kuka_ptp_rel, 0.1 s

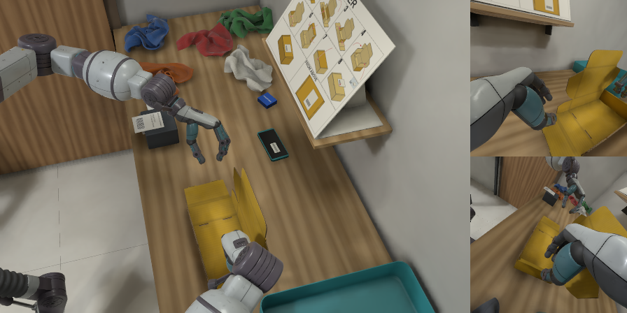R joints 75 46 -43 100 92 -82 -48, 687 -184 121, 0 0 -100, 3 100 0, 30, tips 21 33 153, 30 83 155, 6 83 154. L joints 69 63 -52 113 72 -35 46, 707 179 139, 1 -64 -77, -99 12 -11, 34, tips 21 -31 153, 30 -85 154, 6 -85 154. Torso joints 443. Base. Camera 549 -699 1239, 16 61 -78, 96 -26 0

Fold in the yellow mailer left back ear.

R: PTP_REL {A1 -0.35, A2 0.52, A3 -0.01, A4 1.44, A5 -1.33, A6 0.93, A7 3.84}
R: GRIP(29.6)
L: GRIP(33.8)
